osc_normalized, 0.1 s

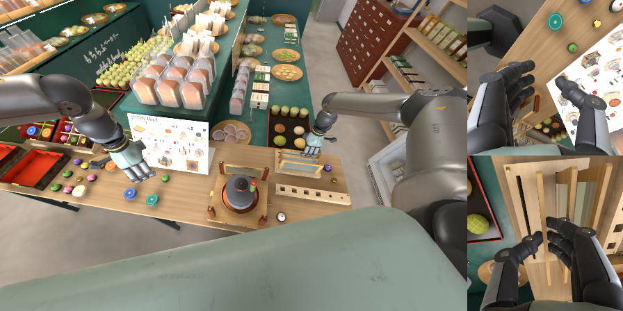R 522 -494 107, -8 2 -100, -94 35 8, 0, tips 0 -10 144, 23 8 146, 0 8 146, -23 8 146. L 447 250 307, -1 0 -100, 94 34 -1, 31, tips 0 25 145, 23 -24 146, 0 -24 146, -23 -23 146. Base. Camera 125 -15 803, 54 -11 -83, -19 -98 0

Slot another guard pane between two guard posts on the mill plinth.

[0.002, 0.006, 0.081, 0.000, 0.000, 0.000, 1.00, 0.000, 0.000, 0.000, 0.000, 0.000, 0.000, 0.000, 0.000, 0.000, 0.000, 0.000, 0.000, 0.000, 0.000, 0.000, 0.000, 0.000, 0.000, 0.50, 0.000, 0.000, 0.000, 0.000, 0.000, 0.000, 0.000, 0.000, 0.000, 0.000, 0.000, 0.000, 0.000, 0.000, 0.000]
